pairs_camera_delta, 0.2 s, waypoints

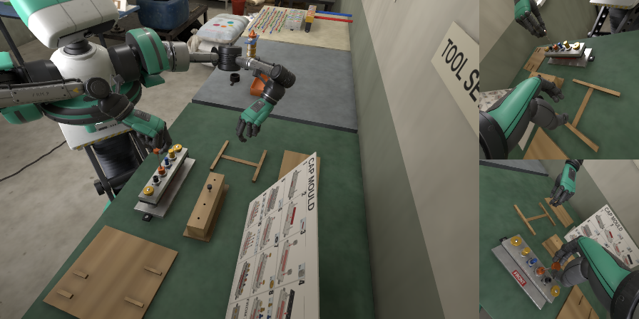R -242 -33 766, -4 76 65, 100 -2 9, 14, tips 14 31 124, 24 59 126, 6 60 126, -10 43 56, -22 41 51. L 31 -84 906, -5 71 70, 80 -39 46, 31, tips 15 -24 125, 24 -70 126, 7 -70 126, -10 -40 66, -21 -39 60. Base. Camera 702, 4 -72 -70

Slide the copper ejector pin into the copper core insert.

R: position x=-1 y=+2 z=+2 grip=-13 thumb thumb_x=+1 thumb_y=+9 thumb_z=-3 index index_x=-1 index_y=-5 index_z=-2 middle middle_x=+0 middle_y=-4 middle_z=-1 ring ring_x=+0 ring_y=-1 ring_z=+1 little little_x=+0 little_y=+0 little_z=+0 | L: thumb thumb_x=+0 thumb_y=+0 thumb_z=+0 index index_x=+0 index_y=+0 index_z=+0 middle middle_x=+0 middle_y=-1 middle_z=+0 little little_x=+1 little_y=+0 little_z=-1 | base forward=+0 left=+0 turn_left=+0.0
